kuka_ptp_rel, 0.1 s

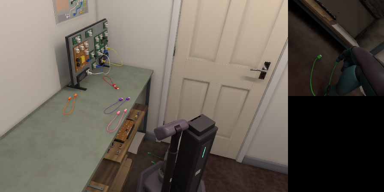R joints 58 69 -19 92 -104 -83 12, 332 -305 93, 34 21 -91, 70 59 40, 47, tips 15 4 125, 15 88 125, 6 43 75, -10 40 66, -22 39 60. Torso joints 11. Base. Camera -578 843 1667, 64 -55 -53, -62 -78 7

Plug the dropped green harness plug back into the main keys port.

PTP_REL {A1 -0.29, A2 -1.15, A3 0.42, A4 0.68, A5 -1.18, A6 -0.67, A7 -2.84}
GRIP(34.6)
SET_thumb({thumb_x -0.7, thumb_y 5.2, thumb_z 0.8})
SET_index({index_x 0.0, index_y -4.1, index_z 0.8})
